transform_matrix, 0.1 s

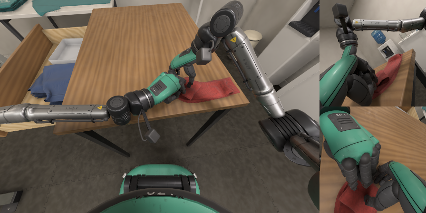R 471 -84 861, -10 -20 -97, 43 87 -23, 38, tips 15 21 124, 21 73 126, 4 73 125, -12 74 122, -27 76 110. L 422 -80 872, 41 -58 -70, -41 57 -71, 0, tips 21 -44 81, 17 -48 125, 6 -44 74, -10 -40 66, -22 -39 60. Base. Head 0 46. Camera 177 0 1185, 51 0 -86, 0 -100 0
right matrix: -0.897 0.432 -0.099 0.471 0.443 0.873 -0.205 -0.084 -0.002 -0.227 -0.974 0.861; gripper: 0.038; thumb: 0.015 0.021 0.124; index: 0.021 0.073 0.126; middle: 0.004 0.073 0.125; ring: -0.012 0.074 0.122; little: -0.027 0.076 0.110
left matrix: -0.813 -0.415 0.409 0.422 -0.582 0.566 -0.583 -0.080 0.010 -0.712 -0.702 0.872; gripper: 0.000; thumb: 0.021 -0.044 0.081; index: 0.017 -0.048 0.125; middle: 0.006 -0.044 0.074; ring: -0.010 -0.040 0.066; little: -0.022 -0.039 0.060
base: 0.000 0.000 0.000
head: 0.001 0.801

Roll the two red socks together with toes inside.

right matrix: -0.897 0.432 -0.099 0.470 0.443 0.873 -0.204 -0.085 -0.002 -0.227 -0.974 0.859; gripper: 0.032; thumb: 0.015 0.025 0.124; index: 0.021 0.067 0.126; middle: 0.004 0.069 0.125; ring: -0.012 0.069 0.122; little: -0.027 0.072 0.110
left matrix: -0.813 -0.415 0.409 0.423 -0.582 0.567 -0.583 -0.080 0.010 -0.712 -0.702 0.872; index: 0.018 -0.048 0.125; middle: 0.006 -0.043 0.075; ring: -0.010 -0.040 0.067; little: -0.022 -0.038 0.060
head: 0.001 0.799
